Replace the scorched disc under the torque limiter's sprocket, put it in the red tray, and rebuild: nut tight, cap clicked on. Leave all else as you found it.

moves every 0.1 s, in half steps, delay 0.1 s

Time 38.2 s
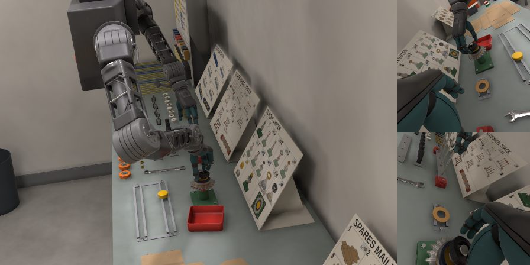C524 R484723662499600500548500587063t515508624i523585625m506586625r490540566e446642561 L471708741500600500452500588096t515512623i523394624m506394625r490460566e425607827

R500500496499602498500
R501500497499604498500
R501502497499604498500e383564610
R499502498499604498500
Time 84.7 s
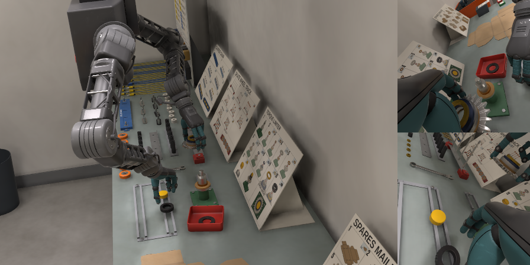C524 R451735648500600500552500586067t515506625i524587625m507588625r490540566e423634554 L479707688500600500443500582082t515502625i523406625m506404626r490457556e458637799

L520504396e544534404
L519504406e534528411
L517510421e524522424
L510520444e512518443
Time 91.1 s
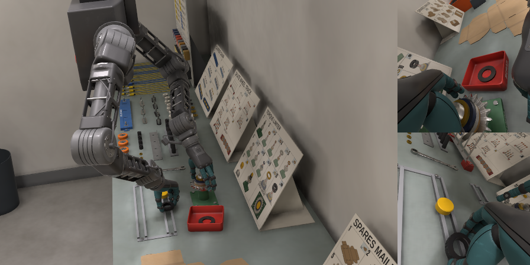C524 R451747649501600501552499585041t522522624i522580626m506576625r490540562e420642560 L484733661505600502443501582096t515512623i524394624m506393626r490459563e463655766

R495492496t495539484r500500497 L500480500496500505500
R495482496 L500458500495500510500r500500501
R493468497499494503500 L499436498496500509500
R499458498500492500500t498538486i499481496m500476491r500501498 L500422500e525468517
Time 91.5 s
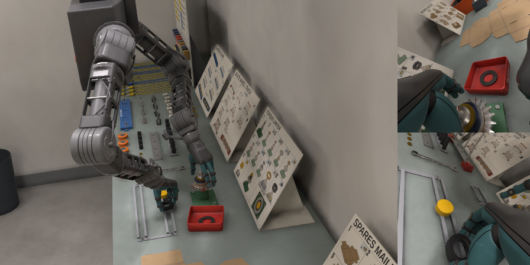C524 R450745648500600500552500585041t516520624i524577625m506575625r490540559e420641559 L484727661501600500443500582096t515512623i524394624m506393626r490459566e464654768

R503450501500490500500t500531490i499487497m500480493r500501498 L501416509e524466523
R502444503500488500500 L496420524e518466533
R509444504500486500500t503534489i498487497m500479493r500501499 L488444557500502500500e501468563
R513444506500484500500t504537487i498485497m499478492 L483466590500504500500
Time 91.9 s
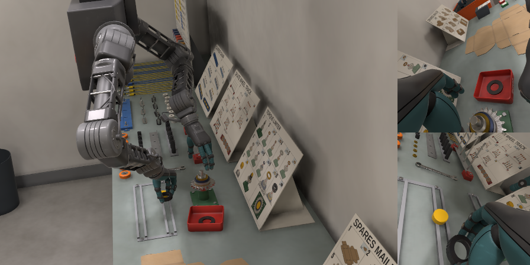C524 R451735648500600500545500589042t513519624i524576625m506575625r490541557e426635555 L484711664500600500443500582096t515512623i524394624m506393626r490460566e468647773

R522448510500480500500t505538487m499477492r500501499 L478484612500504500500
R527450514500476500500t505539486i498484497r499501499 L475490619500504500500
R533454512500474500500t505539486 L478494620501506502500e448446605
R534456514500472500500 L478494620e443436601
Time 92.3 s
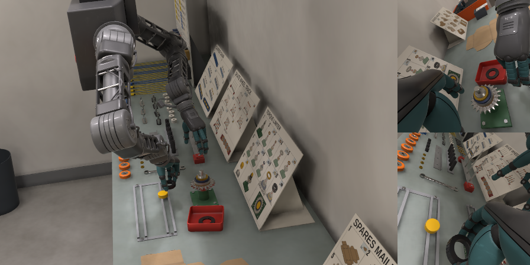C524 R456724650500600500531500595042t513519624i524576625m506575625r490543556e437628551 L479707687500600499446501584096t515512623i523394624m506393626r490460566e461640794

R537460515501468502500 L478494620500504500500e431432594
R538464516499462503500 L475494619500504500500
R540472515498458501500 L476492621503504501500
R538480516500454500500 L478492620503504501500
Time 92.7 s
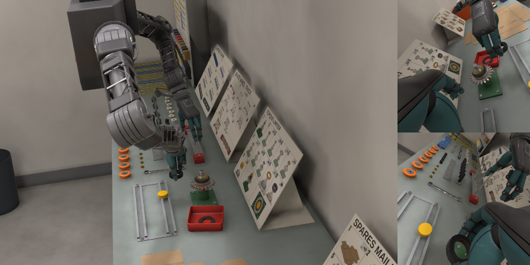C524 R464716653500600500507500600042t514519624i524576625m506575625r489543555e449624551 L474706711500600499448501586096t515512623i523394624m506393626r490460566e447626814

R534490514500454500500t506539486 L478494612501504502500
R532494513501452502500 L480494601500504500500
R529498513501452502500 L485496578
R529500513500454500500 L489496554500502500500
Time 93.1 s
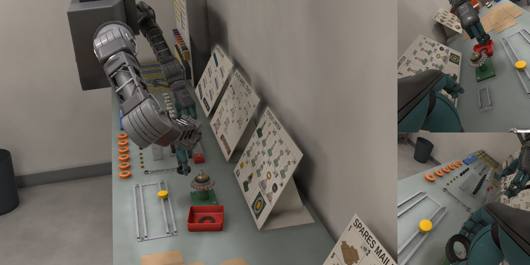C524 R471714656500600500474500597042t516519624i524577625m506575625r489543555e458626555 L470704734501600500451501587096t515512623i523394624m506393626r490460566e429611825

R526500512500454500500 L495498526
R529500513500454500500
R531502512500454500500
R529502513500454500500
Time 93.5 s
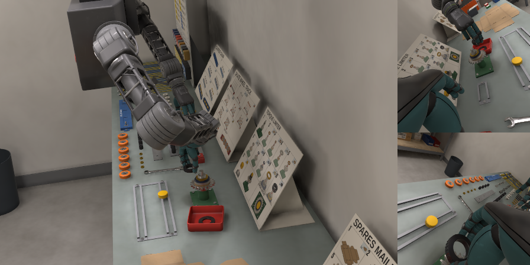C524 R477715658500600500444500583042t517519624i523577625m506575625r489543555e466631561 L469704739500600500451501587096t515512623i523394624m506393626r490460566e422607827

R526502512500454500500e545520543
R528502511498454501500t502538487
R527502509498460501500
R520500509500470500500
